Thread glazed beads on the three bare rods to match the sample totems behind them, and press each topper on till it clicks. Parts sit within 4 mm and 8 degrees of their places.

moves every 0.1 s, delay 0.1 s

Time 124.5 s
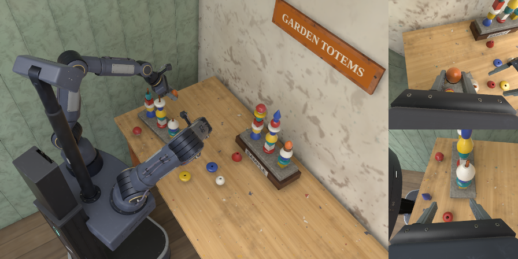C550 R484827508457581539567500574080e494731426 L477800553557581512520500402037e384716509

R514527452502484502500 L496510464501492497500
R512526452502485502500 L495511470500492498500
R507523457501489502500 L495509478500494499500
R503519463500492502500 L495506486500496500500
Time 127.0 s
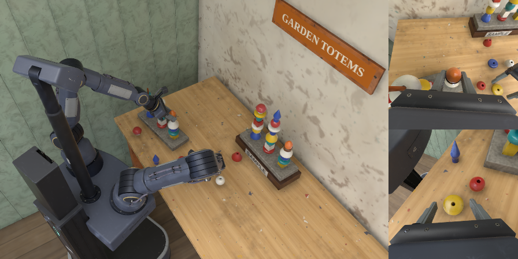C550 R488852477443578526542500591080e507745417 L475814534559578521534500406037e387716497

R497506501500501500460 L499509499
L499509500
R498500500500500500460 L498509500
R499499500500500500460 L498508500
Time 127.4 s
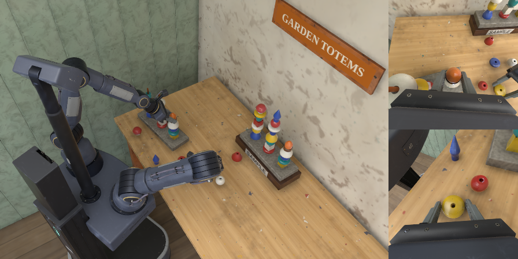C550 R487856478443577527542500591055e509747418 L476817534560577521534500406037e389716500

R499499501500500500490 L498510500
R499499500500500500490
R499499500500500500490
hold
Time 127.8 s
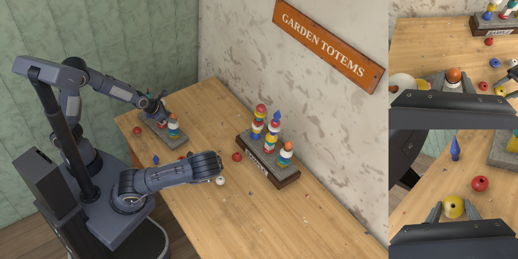C550 R487856478443577526542500591055e509747418 L476818534561577522534500406037e389717501

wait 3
L498503500
L498498500
L498497500
R499499500
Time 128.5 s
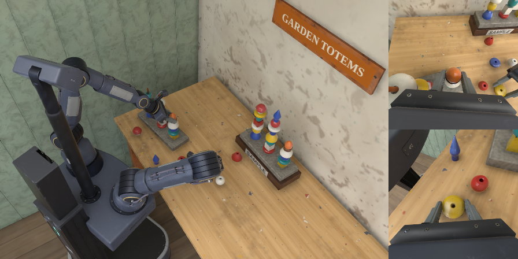C550 R487856478442577526542500591055e509747418 L476818534559578521534500406037e389717500

hold
hold
L498498500500499500521
hold
hold
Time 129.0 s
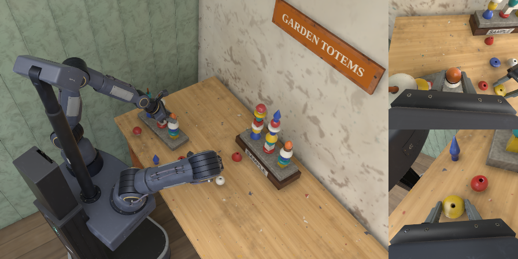C550 R487856478442577527542500591055e509747418 L476818534559578521534500406037e389717500

L498499500
hold
hold
hold
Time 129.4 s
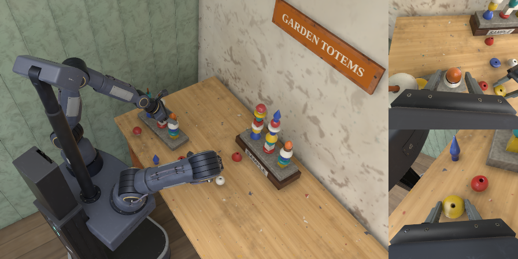C550 R487856478442577526542500591055e509747418 L476817534559578522535500406058e389716499

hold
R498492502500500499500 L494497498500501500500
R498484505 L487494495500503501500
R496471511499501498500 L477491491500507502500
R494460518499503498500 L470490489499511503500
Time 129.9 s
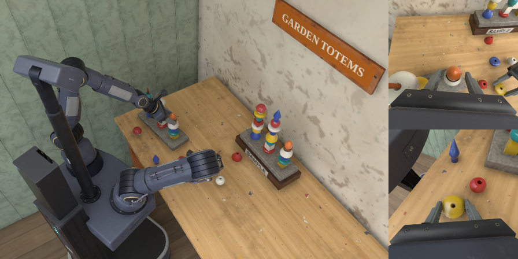C550 R487853479443578527542500591055e507745418 L473816533559578521533500406058e387716499

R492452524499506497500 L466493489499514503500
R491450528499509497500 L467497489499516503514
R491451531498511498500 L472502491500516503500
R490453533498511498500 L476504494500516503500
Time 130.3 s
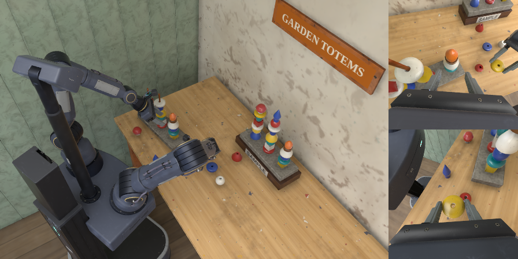C550 R485835488449581529550500587055e495732418 L461814528558581509515500401058e371713506

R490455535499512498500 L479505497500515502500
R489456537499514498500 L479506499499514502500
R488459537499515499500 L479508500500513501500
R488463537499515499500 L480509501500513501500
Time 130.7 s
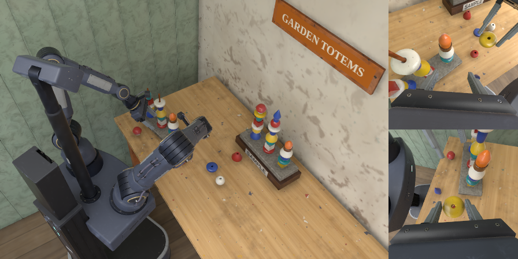C550 R481816502457583535564500577056e484724420 L452816527556583496493500400072e363715514

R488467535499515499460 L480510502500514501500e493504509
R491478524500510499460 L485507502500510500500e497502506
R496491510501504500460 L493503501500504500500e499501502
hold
